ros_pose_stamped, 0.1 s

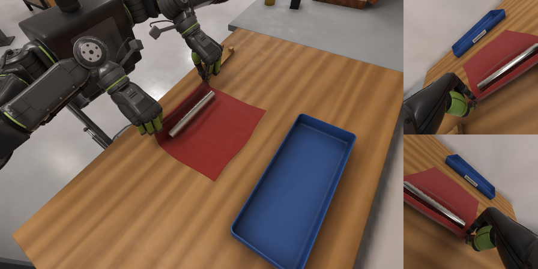R 457 -119 926, 4 0 -100, 100 1 4, 0, tips 15 35 125, 17 50 125, 6 43 75, -10 40 66, -21 39 60. L 452 115 923, 1 0 -100, -100 1 -1, 0, tips 15 -35 125, 17 -49 125, 6 -44 69, -10 -40 61, -21 -39 55. Base. Camera 802 -306 1376, -41 42 -81, 79 61 -8
right_pose: {position: {x: 0.4570, y: -0.1189, z: 0.9255}, orientation: {x: 0.705, y: 0.709, z: 0.013, w: 0.012}}
right_gripper: {position: 0.0000}
right_thumb: {thumb_x: 0.0146, thumb_y: 0.0350, thumb_z: 0.1250}
right_index: {index_x: 0.0169, index_y: 0.0500, index_z: 0.1251}
right_middle: {middle_x: 0.0063, middle_y: 0.0431, middle_z: 0.0745}
right_ring: {ring_x: -0.0101, ring_y: 0.0401, ring_z: 0.0664}
right_little: {little_x: -0.0215, little_y: 0.0390, little_z: 0.0598}
left_pose: {position: {x: 0.4524, y: 0.1149, z: 0.9233}, orientation: {x: -0.705, y: 0.709, z: -0.005, w: 0.004}}
left_gripper: {position: 0.0000}
left_thumb: {thumb_x: 0.0145, thumb_y: -0.0354, thumb_z: 0.1246}
left_index: {index_x: 0.0169, index_y: -0.0491, index_z: 0.1249}
left_middle: {middle_x: 0.0060, middle_y: -0.0437, middle_z: 0.0687}
left_ring: {ring_x: -0.0096, ring_y: -0.0398, ring_z: 0.0613}
left_little: {little_x: -0.0206, little_y: -0.0394, little_z: 0.0554}
base: {forward: 0.0000, left: 0.0000, turn_left: 0.000}

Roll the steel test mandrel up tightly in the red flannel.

right_pose: {position: {x: 0.4800, y: -0.1204, z: 0.9375}, orientation: {x: 0.704, y: 0.710, z: 0.013, w: 0.013}}
right_thumb: {thumb_x: 0.0156, thumb_y: 0.0440, thumb_z: 0.1225}
right_index: {index_x: 0.0175, index_y: 0.0458, index_z: 0.1241}
right_middle: {middle_x: 0.0063, middle_y: 0.0431, middle_z: 0.0725}
right_ring: {ring_x: -0.0101, ring_y: 0.0401, ring_z: 0.0644}
right_little: {little_x: -0.0214, little_y: 0.0391, little_z: 0.0587}
left_pose: {position: {x: 0.4755, y: 0.1171, z: 0.9345}, orientation: {x: -0.705, y: 0.709, z: -0.007, w: 0.007}}
left_thumb: {thumb_x: 0.0163, thumb_y: -0.0494, thumb_z: 0.1202}
left_index: {index_x: 0.0191, index_y: -0.0366, index_z: 0.1197}
left_middle: {middle_x: 0.0060, middle_y: -0.0437, middle_z: 0.0657}
left_ring: {ring_x: -0.0097, ring_y: -0.0399, ring_z: 0.0590}
left_little: {little_x: -0.0207, little_y: -0.0394, little_z: 0.0542}
